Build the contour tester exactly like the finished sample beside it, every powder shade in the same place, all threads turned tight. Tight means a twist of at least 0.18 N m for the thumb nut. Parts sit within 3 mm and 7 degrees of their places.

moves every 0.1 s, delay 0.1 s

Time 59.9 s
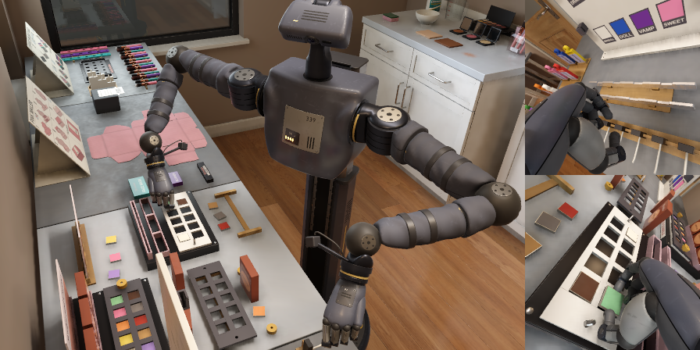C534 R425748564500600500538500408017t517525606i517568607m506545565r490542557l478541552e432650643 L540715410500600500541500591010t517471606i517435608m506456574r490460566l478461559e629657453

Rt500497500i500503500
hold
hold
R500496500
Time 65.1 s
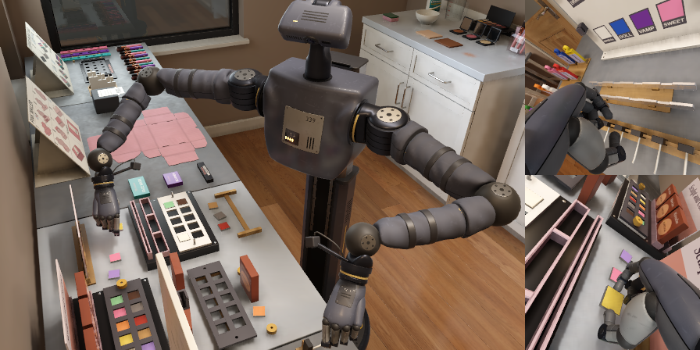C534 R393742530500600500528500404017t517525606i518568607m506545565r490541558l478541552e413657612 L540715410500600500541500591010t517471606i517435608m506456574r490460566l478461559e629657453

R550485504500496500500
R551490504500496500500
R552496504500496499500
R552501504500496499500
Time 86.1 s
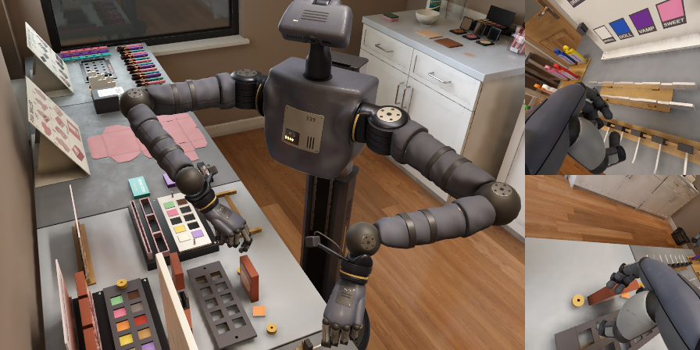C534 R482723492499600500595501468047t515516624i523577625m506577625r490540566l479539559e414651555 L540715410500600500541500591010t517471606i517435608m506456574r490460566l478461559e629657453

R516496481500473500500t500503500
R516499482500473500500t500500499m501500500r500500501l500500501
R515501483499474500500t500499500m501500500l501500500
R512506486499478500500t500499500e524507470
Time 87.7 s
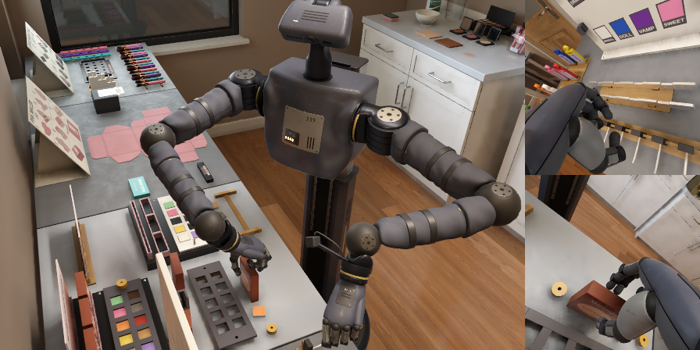C534 R494733478500600500592500540043t515518624i523576625m507576625r490540566l479539560e432663528 L540715410500600500541500591010t517471606i517435608m506456574r490460566l478461559e629657453

Rt500504500i500496500m500496500
Rt500512500i500488500m500488500
Ri500488500m500488500
Rt500511500i500488500m500488500
Rt500506500i500495500m500495500
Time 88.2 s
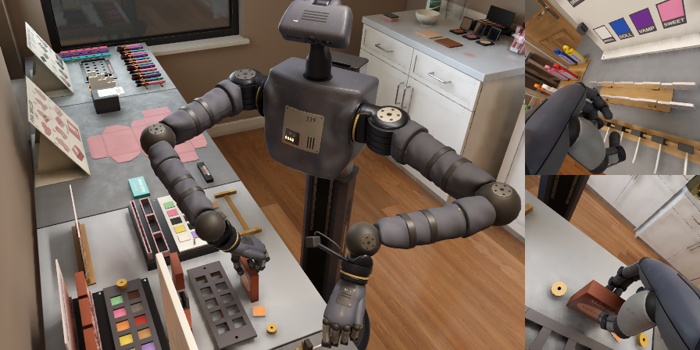C534 R494733478500600500592500539028t515525624i523568626m507568625r490540566l479539560e432663528 L540715410500600500541500591010t517471606i517435608m506456574r490460566l478461559e629657453

Rt500500499i500499499m499499499
Rt500505498i500498499m499498498r500501499l500500499
Rt501509497i499496499m499496498r500500497l500500497
hold
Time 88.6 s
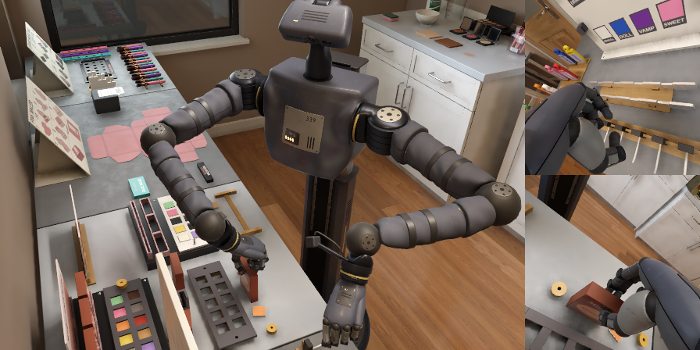C534 R494733478500600500592500539020t515528624i524563625m506563625r490540566l479539559e432663528 L540715410500600500541500591010t517471606i517435608m506456574r490460566l478461559e629657453

Rr500500497l501500497
Ri500495498r500500497
Rr500500497l501501498
Rr500500497l500500498
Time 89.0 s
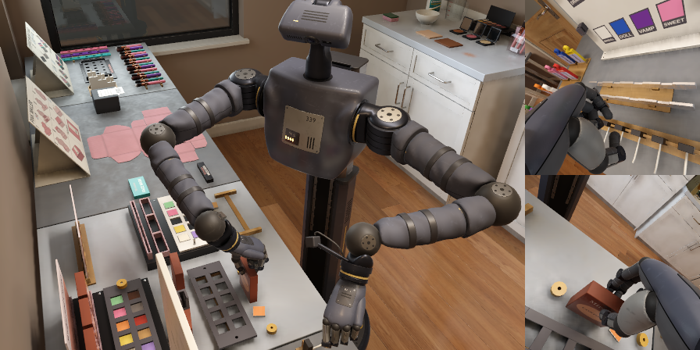C534 R494733478500600500592500539018t515529624i523563626m506562625r490540562l479539556e432663528 L540715410500600500541500591010t517471606i517435608m506456574r490460566l478461559e629657453

R499498501500501500500
R498490502500507499500t500508498i499496499r500501497l500500498e493490505
R496481502500514499500e487485511
R492478505500521500500
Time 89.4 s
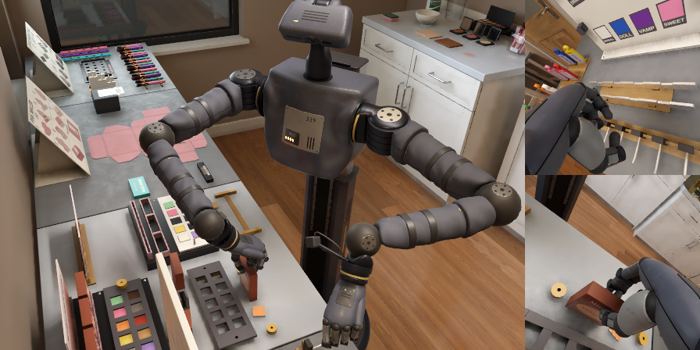C534 R494732479500600500593500538018t515529624i524562625m506562625r491540559l479539554e431662529 L540715410500600500541500591010t517471606i517435608m506456574r490460566l478461559e629657453

R488478507500526500500m500496499r499501499l500501499
R483481509500528500500
R481485511500529500500e477481535
R480488512500529500500r500501499l500501499e480479536
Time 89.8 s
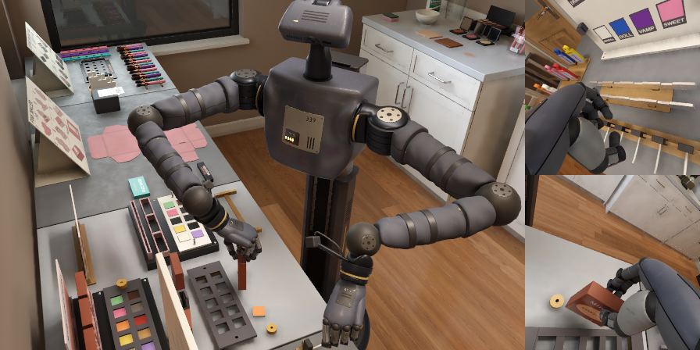C534 R488722481500600500600500499018t515529624i523562625m506562626r490541557l479541552e421655541 L540715410500600500541500591010t517471606i517435608m506456574r490460566l478461559e629657453

R479489511500529500500e484480534
R478491512500529500500e487481534
R478493512500529499500e489480534
R478494513501529499500
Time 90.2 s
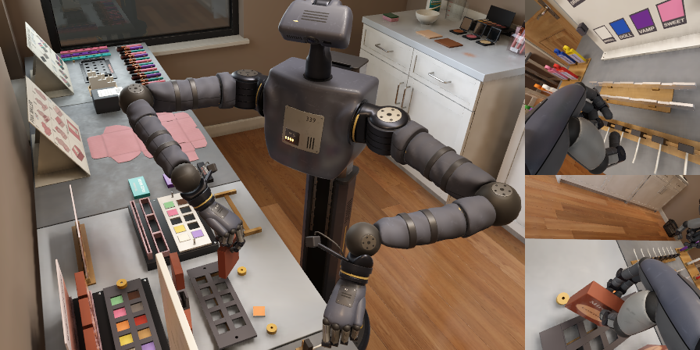C534 R479717486500600500590500456018t515529624i523562625m506562626r490542556l478541551e413646557 L540715410500600500541500591010t517471606i517435608m506456574r490460566l478461559e629657453

R477494512501528500500
R478495512501528500500
R478495512500529500500
R477496513500529500500
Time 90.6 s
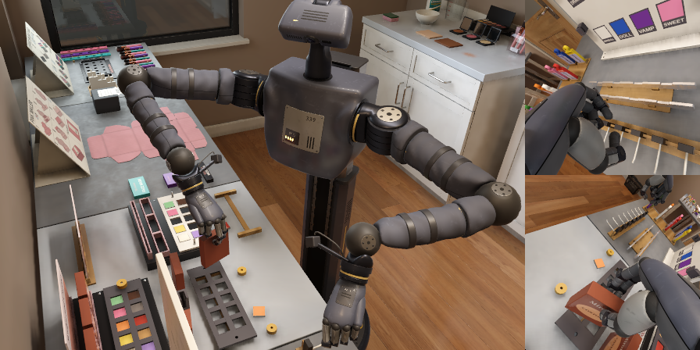C534 R469715492501600500562500422018t515529624i523562625m506562626r490542556l478542551e410638570 L540715410500600500541500591010t517471606i517435608m506456574r490460566l478461559e629657453

R477497513501529500500
R477498512501530500500
R477498512500530501500
R477498512500529501500
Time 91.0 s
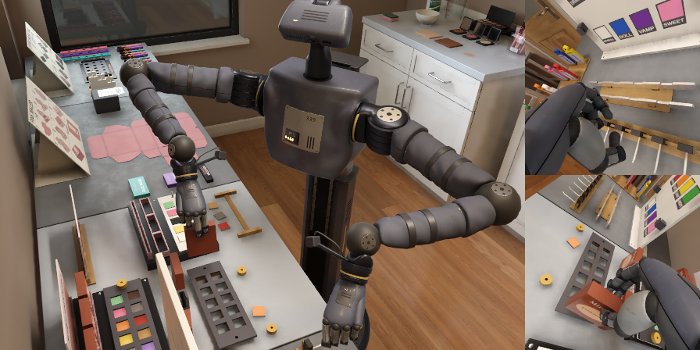C534 R460714497501600500528500404018t515529624i523562625m506562626r490542556l478542551e409640583 L540715410500600500541500591010t517471606i517435608m506456574r490460566l478461559e629657453

R477498512500529500500
R477499512501529500500e500505512
R477500512501529501500e500501506
R477500512501528501500i499495499m500495498r500501499e500499504
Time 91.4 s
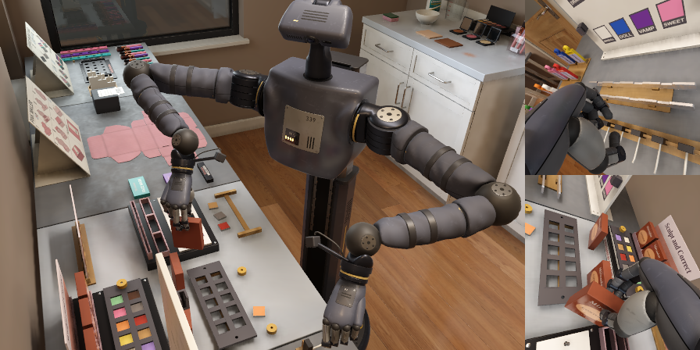C534 R449713503501600500478500402018t515529624i523562625m506562626r490542556l478542551e409644591 L540715410500600500541500591010t517471606i517435608m506456574r490460566l478461559e629657453

R477501512501528501500
R478501512502529502500
R478502512502529502500
R478503512502529502500
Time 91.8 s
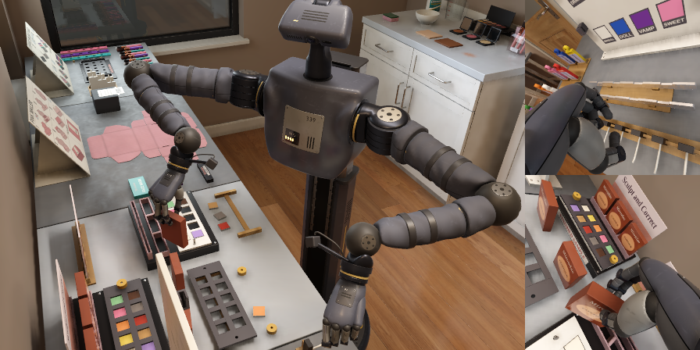C534 R438714509499600501438501421018t515529624i523562626m506562625r490543556l478542551e409644592 L540715410500600500541500591010t517471606i517435608m506456574r490460566l478461559e629657453

R478505511502528502500
R482508509502523501500e500501488
R488511507502517501500e500499487
R494507503501510501500e499500492
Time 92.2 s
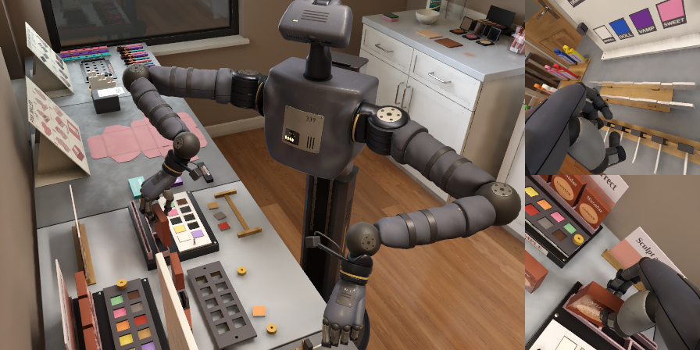C534 R429716514499600504412501453018t515529624i523562626m506562625r490543556l478542551e408645589 L540715410500600500541500591010t517471606i517435608m506456574r490460566l478461559e629657453

hold
hold
R500500501
hold
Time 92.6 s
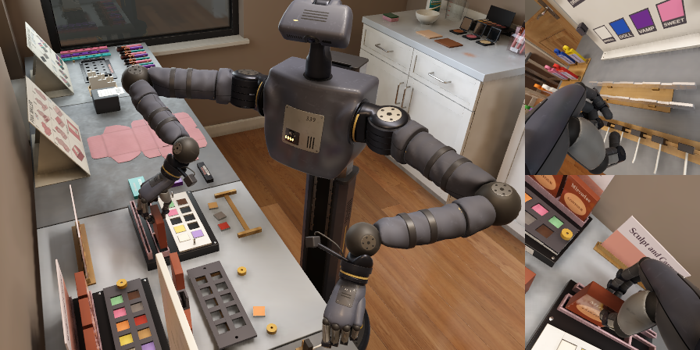C534 R427718515498600505408501461018t515529624i523562626m506562625r490543556l478542551e408645586 L540715410500600500541500591010t517471606i517435608m506456574r490460566l478461559e629657453

R499501500
R499502499
R499504499
R500504499
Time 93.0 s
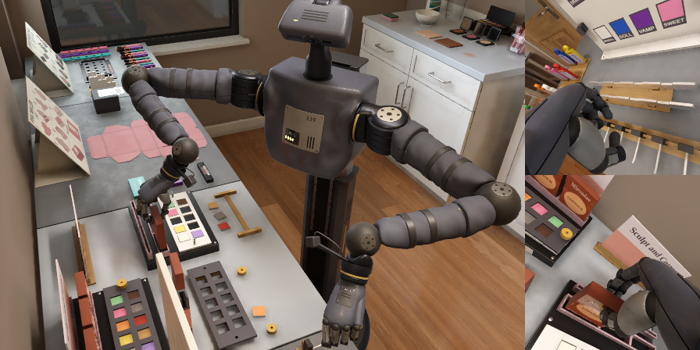C534 R427719514498600506408501461018t515529624i523562626m506562625r490543556l478542551e408646586 L540715410500600500541500591010t517471606i517435608m506456574r490460566l478461559e629657453

R501504499500500501500
R502504499
R501505500499500501500
R500505502
